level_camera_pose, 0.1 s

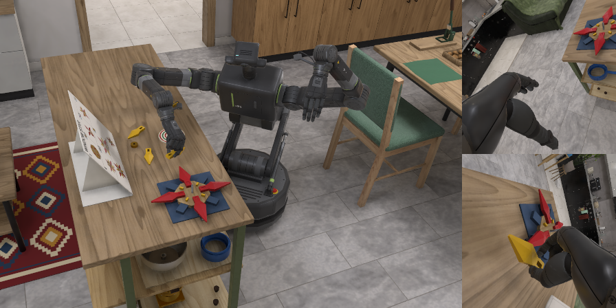R -181 1245 1514, -25 91 -32, 80 0 -60, 8, tips 16 31 124, 15 63 125, 7 45 62, -10 43 56, -22 41 51. L 356 1020 1539, 0 100 0, 30 0 95, 96, tips 15 12 123, 21 -106 124, 4 -106 125, -13 -107 122, -28 -104 102. Base. Camera 2103, 3 63 77, 100 -5 0
R455811628475591468580500440008t500500500i500500500m500500500r500500500l500500500 L589755635500600500530500595096t500500500i500500500m500500500r500500500l500500500 B500500500

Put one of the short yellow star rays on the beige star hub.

R466811617479591465585500448000t504532486i506469485
